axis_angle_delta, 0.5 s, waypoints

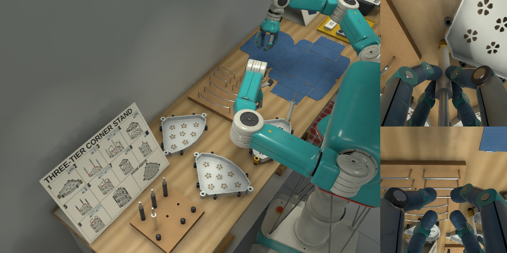R 478 -349 199, 6 30 -95, -57 79 22, 25, tips 0 -19 123, 19 0 123, 0 19 123, -19 0 123. L 427 -38 125, 0 -1 -100, -98 -20 0, 10, tips 0 12 123, 12 0 123, 0 -12 123, -12 0 123. Camera 202 988 1268, 27 -57 -77, -90 -43 0

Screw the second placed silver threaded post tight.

right position: 0.0 0.0 0.0; gripper: 2.5; index: 0.0 0.0 0.0; middle: 0.0 0.0 0.0; ring: 0.0 0.0 0.0
left position: 0.0 0.0 -0.1; rotation: 0.00 -0.01 -1.00 60.9; gripper: 0.0; thumb: 0.0 -1.4 -0.8; index: -1.9 0.0 -1.2; middle: 0.0 2.0 -1.2; ring: 2.1 0.0 -1.3
